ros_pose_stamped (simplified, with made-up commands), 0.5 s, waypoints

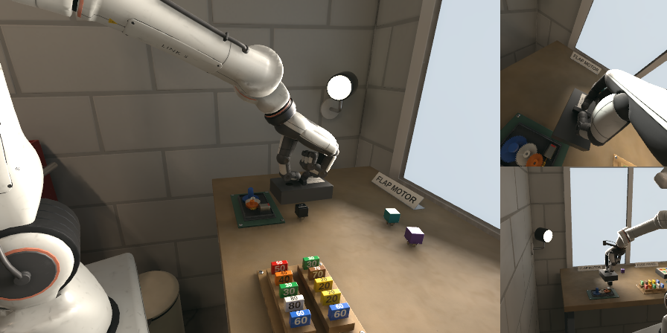R 588 42 102, 3 14 -99, 96 -27 -1, 0, tips 25 51 155, 26 78 157, 10 63 89, -15 60 80, -31 59 72. Base. Camera 192 -420 370, 44 82 -36, 88 -48 -1
pose: {position: {x: 0.5882, y: 0.0416, z: 0.1023}, orientation: {x: -0.796, y: -0.600, z: -0.055, w: 0.048}}
gripper: {position: 0.0000}
thumb: {thumb_x: 0.0246, thumb_y: 0.0510, thumb_z: 0.1547}
index: {index_x: 0.0260, index_y: 0.0784, index_z: 0.1568}
middle: {middle_x: 0.0096, middle_y: 0.0629, middle_z: 0.0891}
ring: {ring_x: -0.0145, ring_y: 0.0601, ring_z: 0.0799}
little: {little_x: -0.0311, little_y: 0.0591, little_z: 0.0725}
base: {forward: 0.0000, left: 0.0000, turn_left: 0.000}

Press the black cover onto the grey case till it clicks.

pose: {position: {x: 0.5620, y: 0.0720, z: 0.1030}, orientation: {x: -0.934, y: -0.353, z: -0.059, w: 0.026}}
gripper: {position: 0.0002}
thumb: {thumb_x: 0.0257, thumb_y: 0.0619, thumb_z: 0.1496}
index: {index_x: 0.0281, index_y: 0.0674, index_z: 0.1508}
middle: {middle_x: 0.0096, middle_y: 0.0629, middle_z: 0.0890}
ring: {ring_x: -0.0148, ring_y: 0.0605, ring_z: 0.0798}
little: {little_x: -0.0304, little_y: 0.0590, little_z: 0.0723}
base: {forward: 0.0000, left: -0.0001, turn_left: 0.000}
